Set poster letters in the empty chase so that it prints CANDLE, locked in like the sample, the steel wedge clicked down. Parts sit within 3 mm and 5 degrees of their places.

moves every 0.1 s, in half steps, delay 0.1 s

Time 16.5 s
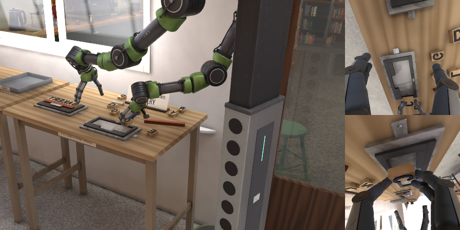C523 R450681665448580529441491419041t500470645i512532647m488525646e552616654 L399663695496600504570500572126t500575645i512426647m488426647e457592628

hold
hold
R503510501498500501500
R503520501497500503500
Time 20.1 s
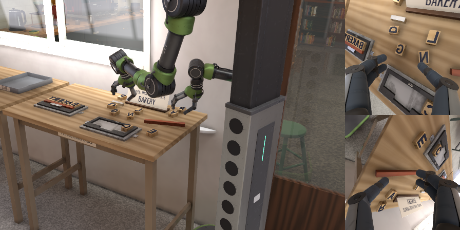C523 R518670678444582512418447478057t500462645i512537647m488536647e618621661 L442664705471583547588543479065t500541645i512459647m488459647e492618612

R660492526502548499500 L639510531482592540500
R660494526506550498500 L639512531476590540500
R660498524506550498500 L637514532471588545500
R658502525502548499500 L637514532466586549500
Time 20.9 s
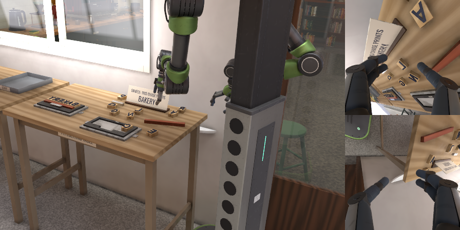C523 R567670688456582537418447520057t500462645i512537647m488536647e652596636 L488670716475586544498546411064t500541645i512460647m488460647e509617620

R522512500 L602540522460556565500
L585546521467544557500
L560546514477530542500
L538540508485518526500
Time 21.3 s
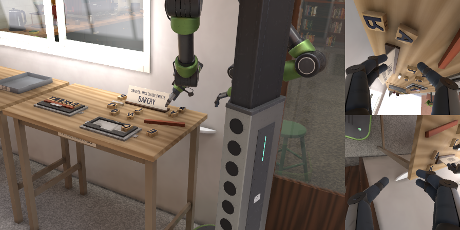C523 R571672688457582538419446524057t500462645i512537647m488536647e646593619 L504676720457583536459517411064t500541645i512460647m488460647e520612631

L520530500492510512500
hold
hold
hold
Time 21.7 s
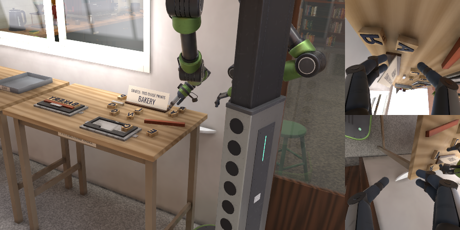C523 R571672688457582538419446524057t500462645i512537647m488536647e646593619 L508681721452581535452509413064t500541645i512460647m488460647e525608636

hold
hold
hold
hold
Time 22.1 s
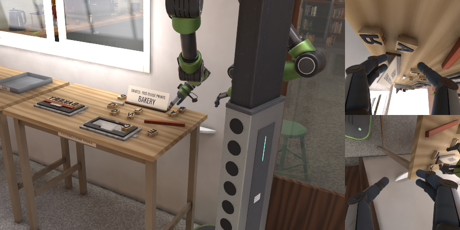C523 R571672688457582538419446524057t500462645i512537647m488536647e645593619 L508681720452581535452509413064t500541645i512460647m488460647e525608636

R497498497 L497498497
hold
hold
R497500497
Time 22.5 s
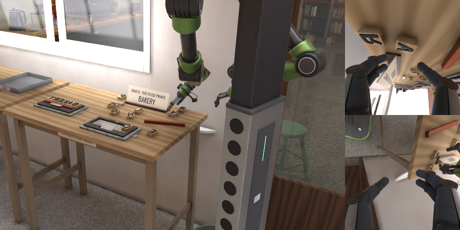C523 R571672688457582538419446524057t500462645i512537647m488536647e646593620 L507681720452581535452509413064t500541645i512460647m488460647e525608636

hold
hold
hold
L498512496t500497500i500503500m500503500
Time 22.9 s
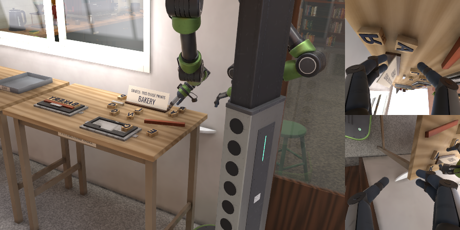C523 R571672688457582538419446524057t500462645i512537647m488536647e647593621 L507681720452581535452509413064t500541645i512460647m488460647e525608636

L498526496501500502500t500496500
L498536496501502502500t500497500i500503500m500503500
L498536496t500497500i500503500m500503500
L499534498t500499500i500501500m500501500
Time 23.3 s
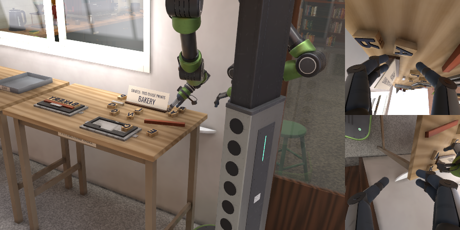C523 R571672688457582538419446524057t500462645i512537647m488536647e647593621 L507685720452580535452509413058t500538646i512463647m488463647e525607637

L499530498t500496500i500504500m500504500
L499526498t500489500i500511500m500511500
L500520496t500497500i500503500m500503500
L501512497t500498500i500503500m500503500
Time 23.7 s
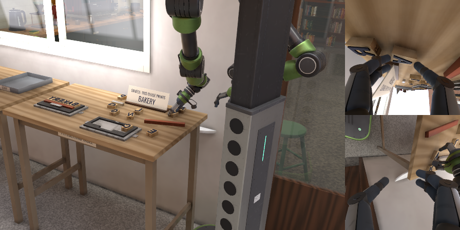C523 R571672688457582538419446524057t500462645i512537647m488536647e647593621 L507690720452580535451509413046t500531646i512469647m488469647e526605640

Lt500499500m500501500
L499502498t500494499i500505499m500505499
Lt500491498i500507499m500507499
Lt500491498i500508499
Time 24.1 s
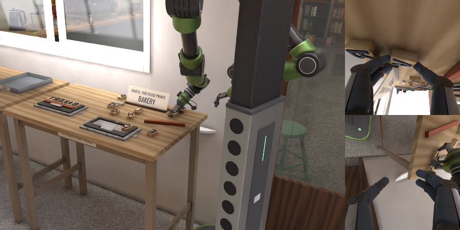C523 R571672688457582538419446524057t500462645i512537647m488536647e647593621 L507692720452580535451509413044t500531646i512468647m488472647e526604642

Li500509498m500504499
Li500510498
L499500498m500501500
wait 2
L496490495501496497500
L490480491502488495500
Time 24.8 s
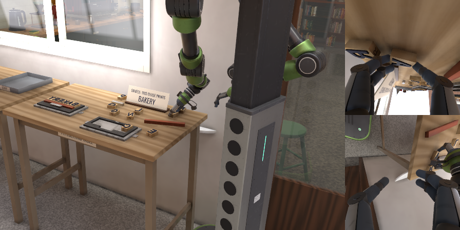C523 R571672688457582538419446524057t500462645i512537647m488536647e647593621 L507692720452580535451509413041t500529645i512468647m488475646e526604642

L477470481505470487500
L462462471510452478500
L443462457518430466500
L429462445527412456500
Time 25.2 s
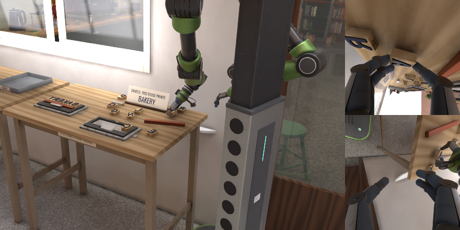C523 R571672688457582538419446524057t500462645i512537647m488536647e647593621 L504688718452582531464514408041t500529645i512468647m488475646e523607638

L420468438532402447500
L417472435538398445500
L416476433542396445500
L417478431541394448500
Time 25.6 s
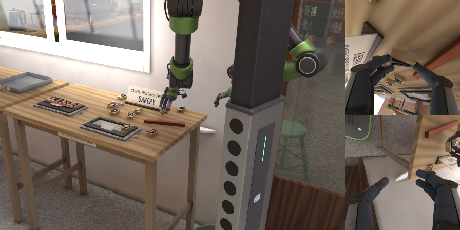C523 R571672688457582538419446524057t500462645i512537647m488536647e647593621 L492683709462590523521532408041t500529645i512468647m488475646e512615627

L417480431538390451500
L417484431531386455500
L416486433520384459500
L417488435509382464500
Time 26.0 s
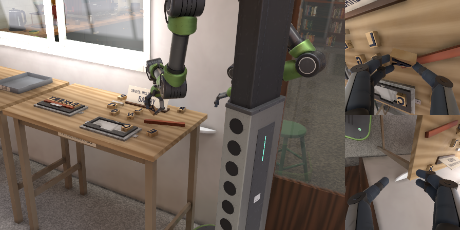C523 R571672688457582538419446524057t500462645i512537647m488536647e647593621 L478680697474594523578535448041t500529645i512468647m488475646e505620611

L420490438494384466500
L422492444483386466500
L426496447472392464500
L429498449465396463500
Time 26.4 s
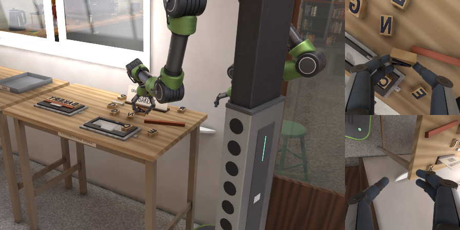C523 R571672688457582538419446524057t500462645i512537647m488536647e647593621 L465678687483598509598517510041t500529645i512468647m488475646e501621606

L432498451460402461500
L432500452456406458500
L435502453455410454500
L438506456455416454500
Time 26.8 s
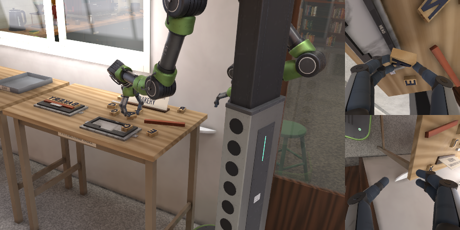C523 R571672688457582538419446524057t500462645i512537647m488536647e647593621 L454678678508598484579504561041t500529645i512468647m488475646e491618611

L444508460458426457500
L453510465465438463500
L467510473476456473500
L480512482484470483500
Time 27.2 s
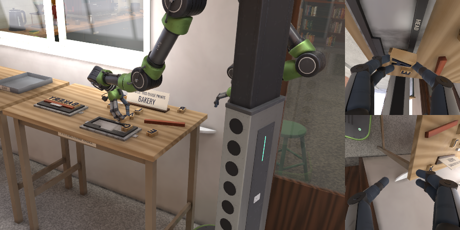C523 R570672688457582538419446524057t500462645i512537647m488536647e647593621 L445679671542586472547506588041t500529645i512468647m488475646e477611616

L492508490
L496504495
L499500498500498500500
hold
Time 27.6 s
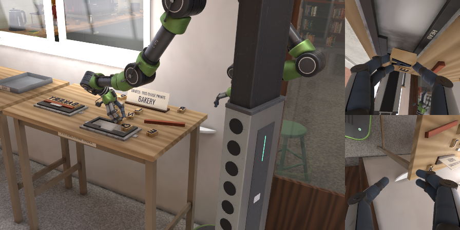C523 R570672688457582538419446524057t500462645i512537647m488536647e647593621 L442681669553580472535509593041t500529645i512468647m488475646e471608617

L502498499500500500500
hold
L502500499497500499500
L501504502496500495500
L499508503494500496500
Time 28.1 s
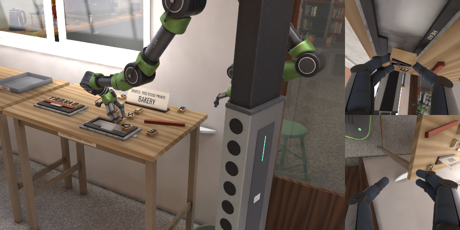C523 R570672688457582538419446524057t500462645i512537647m488536647e647593621 L442681669553580472535510593041t500529645i512468647m488475646e471608618

L499514503
L501520502497500499500
L502526499
L504526498
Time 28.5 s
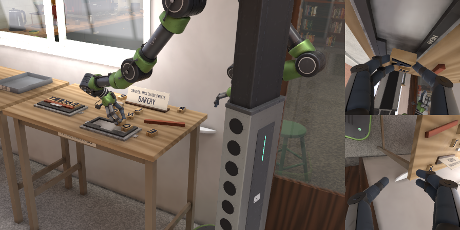C523 R570672688457582538419446524057t500462645i512537647m488536647e647593621 L442684670555578470535511593041t500529645i512468647m488475646e468604620

L506524498
L506518500t500496499i500505499
L506514500t500501500i500501500
L506508500t500502500i500499500m500498500
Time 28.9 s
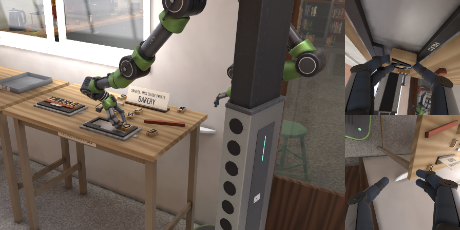C523 R570672688457582538419446524057t500462645i512537647m488536647e647593621 L443688670555578470535511593041t500530645i512467647m488475646e466602622

L504504500t500503500i500497500m500497500
Lt500504500i500496500m500495500
Lt500508500i500495499m500490500
Lt500510501
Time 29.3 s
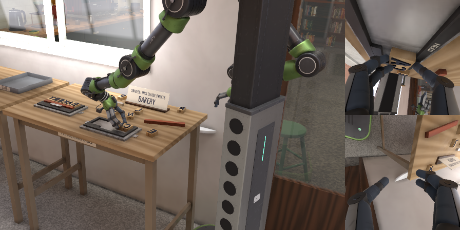C523 R570672688457582538419446524057t500462645i512537647m488536647e647593621 L443688670555578470535511593045t500530644i512464647m488472646e465602623

Lt500511501i500500499
Lt500510501i500502500m500497500
Lt500509501
L502502499t500508501
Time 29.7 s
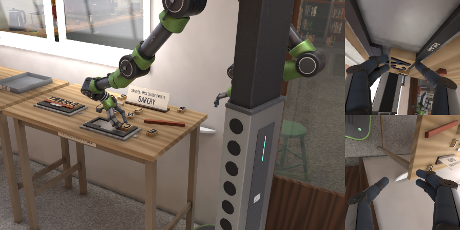C523 R570672688457582538419446524057t500462645i512537647m488536647e647593621 L443688670555578470535511593056t500537645i512463646m488465646e465602623

L502490499t500501500
L502476499t500497500
L503470501501500502500t500495500
L506470508502500506500t500499500i500497500m500496500
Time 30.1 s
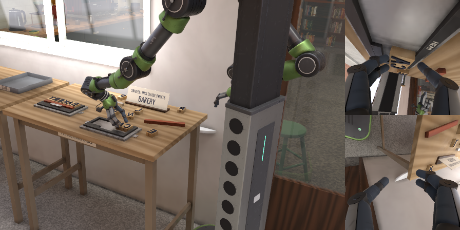C523 R570672688457582538419447524057t500462645i512537647m488536647e647593621 L443687670555578470535511593060t500541645i512463647m488464646e466603622

L509470531509496516500t500501500
L515472557513492527500i500497500
L521474587521488541500
L526480608525486550500
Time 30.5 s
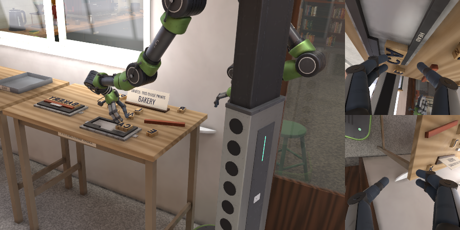C523 R570672688457582538419446524057t500462645i512537647m488536647e647593621 L444682676547585475532510594063t500540646i512461647m488461646e473608619

L529490622532482556500
L530498624535482557500
L527506612532482551500
L522512595529486544500
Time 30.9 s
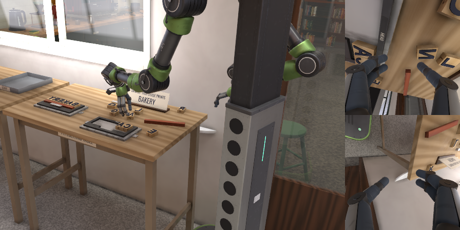C523 R571672688457582538419446524057t500462645i512537647m488536647e647593621 L448681696520598494521502598063t500541646i512460647m488461646e486614617

L516516569521488530500
L510518544515492520500
L507514521
L503508507
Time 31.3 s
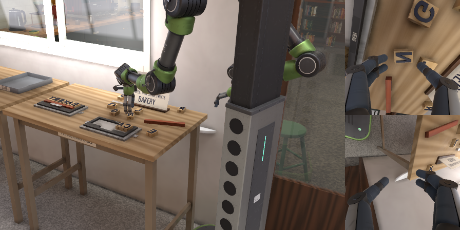C523 R571672688457582538419446524057t500462645i512537647m488536647e647593621 L450684708503600506515494599063t500541646i512460646m488461646e492616616

hold
L501500497501500502500
hold
hold
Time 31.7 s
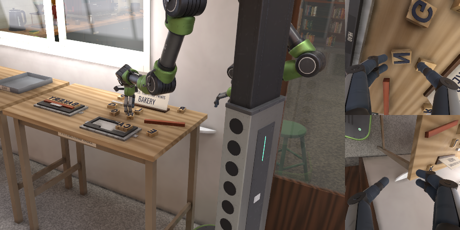C523 R570672688457582538419446524057t500462645i512537647m488536647e647593621 L450685709501600507514493599063t500541646i512460646m488461646e493617616

hold
L499498498
hold
L497504499500492500500
L497510499500484500500
L499518498500482500500
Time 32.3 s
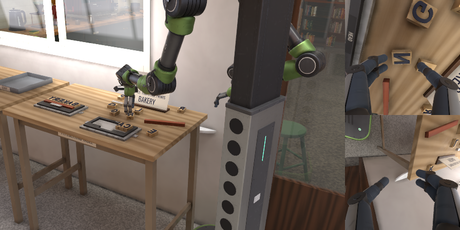C523 R571672688457582538419446524057t500462645i512537647m488536647e647593621 L450685709501600507512493599063t500541646i512460646m488461646e493617616

L499524498500486500500t500499500i500501500m500500501
L499528498t500496500i500503500m500503501
L499528498500496500500t500497500
L501526497t500489500i500511500m500511500
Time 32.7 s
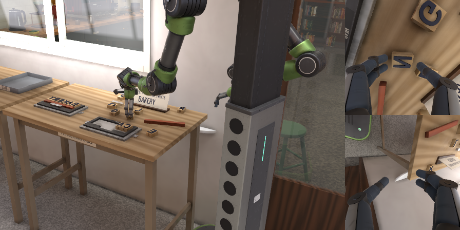C523 R571672688457582538419446524057t500462645i512537647m488536647e647593621 L450689709501600507505493600060t500539646i512462647m488462647e493617616

L501520497t500488500i500512500m500512500
L501512497t500498500i500501500m500501500
L501506497t500497499i500502499m500503499
Lt500492498i500505499m500506499
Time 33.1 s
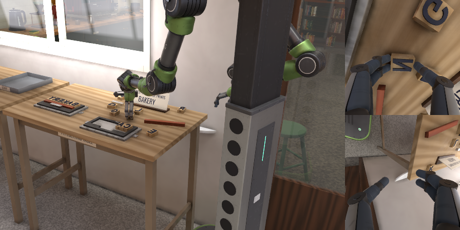C523 R571672688457582538419446524057t500462645i512537647m488536647e647593621 L450692709501600507504493600049t500533646i512468647m488468647e493616617

Lt500490497i500507498m500508498
Lt500490498i500508499m500508499
Lm500509498
Li500508499
hold
L498492496
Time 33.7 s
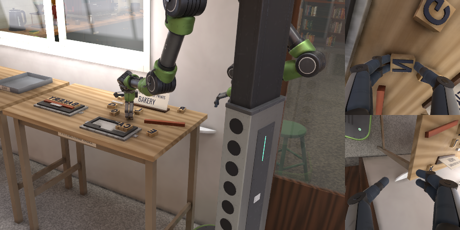C523 R571672688457582538419446524057t500462645i512537647m488536647e647593621 L450693709501600506504494600046t500531645i512469646m488469647e493616617

L497478493500502500500
L488460472502510499500
L475444441500522500500
L461440406500534500500
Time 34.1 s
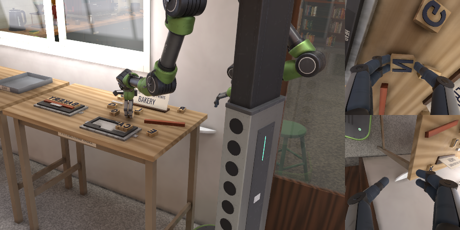C523 R571672688457582538419446524057t500462645i512537647m488536647e647593621 L449689707501600507507493600046t500531645i512469646m488469647e493617615

L449446378500544500500
L441462364500550500500
L440478362500552500500
L449494383500544500500
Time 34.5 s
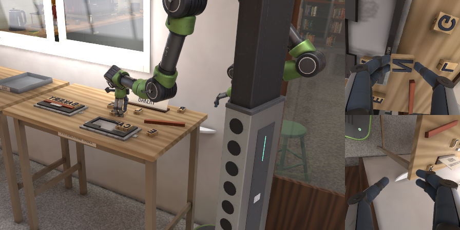C523 R571672688457582538419446524057t500462645i512537647m488536647e647593621 L440681688502600507531493595046t500531645i512469646m488469647e493620606

L465506415500532500500
L478512448499520498500
hold
hold
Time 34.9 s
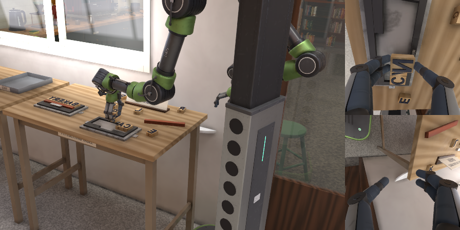C523 R570672688457582538419446524057t500462645i512537647m488536647e647593621 L434682674503600506547493588046t500531645i512469646m488469647e492620601

hold
hold
L502508499499500503500
L502518499500500504500
L502528499
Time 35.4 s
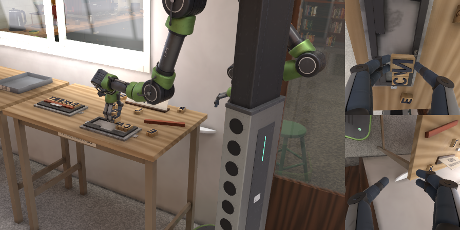C523 R570672688457582538419446524057t500462645i512537647m488536647e647593621 L434682673504600506548493587046t500531645i512469646m488469647e491620602

L502530499
L504528500501500502500
L504522500
L506518500
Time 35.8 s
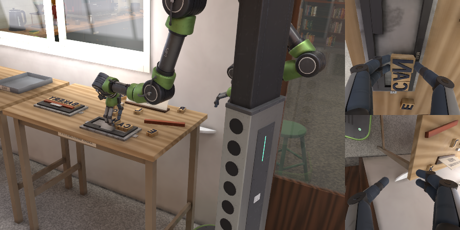C523 R570672688457582538419446524057t500462645i512537647m488536647e647593621 L434687673502600506548494587046t500531645i512469646m488469647e491620602

L508512499t500493499i500506499m500506499
L506506500t500498500i500502500m500502500
Lt500501500i500499500m500499500
Lt500502500i500498500m500498500
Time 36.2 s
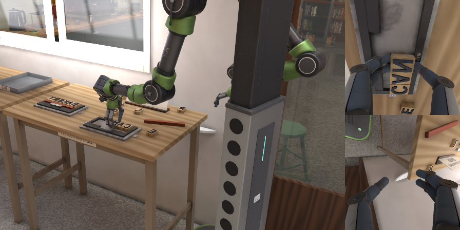C523 R570672688457582538419446524057t500462645i512537647m488536647e647593621 L435690673502600506548494587047t500532645i512469646m488469647e492620601

Lt500503500i500497500m500497500
Lt500503500i500496500m500496500
Lt500503500i500497500
hold
hold
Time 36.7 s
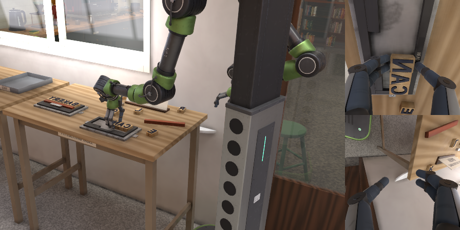C523 R570672688457582538419446524057t500462645i512537647m488536647e647593621 L435690674502600506548494587055t500536645i512464647m488464647e492620601

Lt500501500
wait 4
L502498499
hold
hold
R489494505502498499500t500497500i500503500m500504500 L504488498
R475488513503492497500 L502476499
R444476528507482495500i500503500 L501468497501502502500
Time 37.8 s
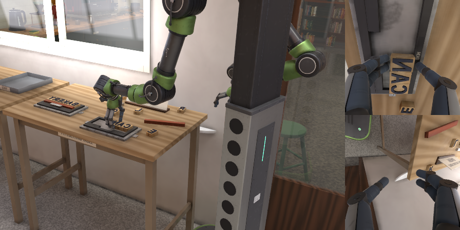C523 R570671688457582538419447523060t500461645i512538647m488538647e647593622 L435689673502600506548494587056t500537645i512464647m488464647e492621601

R417466541510474492500 L498464496502502504500t500504500i500496500m500496500
R390454553511466491500 L492452490506508510500
R371448560512460488500 L485434485512514519500
R362446564513456490500 L476410473518522532500
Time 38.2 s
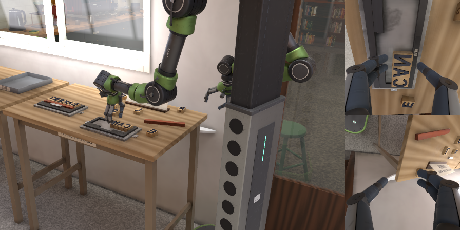C523 R556666695455582535414450508063t500459645i512540647m488540647e643603634 L435682673498600508551494586062t500540645i512461647m488461647e493621600

R360448565513456490500 L469394463522530543500
R368454562512458493500 L464386456523534551500
R382464556511462495500 L464388455525536555500
R409480542507470497500 L465402458520532552500
